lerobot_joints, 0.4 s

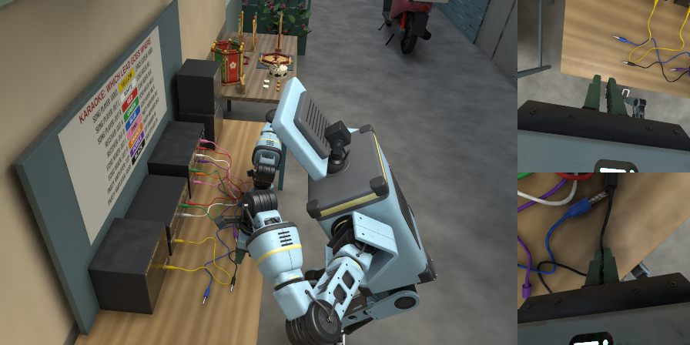R joints 123 42 -101 132 74 -88 129, 399 -168 796, 14 -10 -98, -60 -80 -1, 3. L joints 144 70 -73 124 107 -109 58, 405 326 1058, 23 0 -97, 1 -100 0, 12. Torso joints 322. Base. Camera 312 1086 1934, 5 -80 -60, -99 -10 4
{"right_j1.pos": 122.6, "right_j2.pos": 41.7, "right_j3.pos": -101.1, "right_j4.pos": 132.4, "right_j5.pos": 74.3, "right_j6.pos": -87.8, "right_j7.pos": 129.0, "right_grip.pos": 3, "left_j1.pos": 144.4, "left_j2.pos": 69.7, "left_j3.pos": -73.1, "left_j4.pos": 124.1, "left_j5.pos": 106.7, "left_j6.pos": -108.5, "left_j7.pos": 57.8, "left_grip.pos": 10, "t1.pos": 322.3, "forward.pos": 0.0, "left.pos": 0.0, "turn_left.pos": 0.0}

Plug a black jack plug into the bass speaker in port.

{"right_j1.pos": 120.6, "right_j2.pos": 34.4, "right_j3.pos": -99.6, "right_j4.pos": 135.3, "right_j5.pos": 75.5, "right_j6.pos": -91.9, "right_j7.pos": 147.6, "right_grip.pos": 0, "left_j1.pos": 144.4, "left_j2.pos": 69.7, "left_j3.pos": -73.1, "left_j4.pos": 124.1, "left_j5.pos": 106.7, "left_j6.pos": -108.5, "left_j7.pos": 57.9, "left_grip.pos": 10, "t1.pos": 322.3, "forward.pos": 0.2, "left.pos": -0.1, "turn_left.pos": 0.0}
